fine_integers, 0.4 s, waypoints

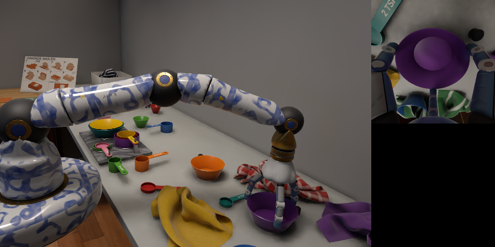R 625 -287 51, -3 -2 -100, 34 -94 1, 134, tips 0 -77 147, 64 37 147, -64 37 147. Base. Camera 70 -685 503, 51 80 -33, 85 -52 4
62451,-28737,5081,30780,5467,-553,13383,0,-7684,14727,6373,3662,14708,-6443,3723,14658,0,0,0

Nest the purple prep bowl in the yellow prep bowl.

62259,-28117,8409,30756,5464,-552,11883,0,-6918,14922,5416,3090,14963,-5361,3075,14904,0,-9,0
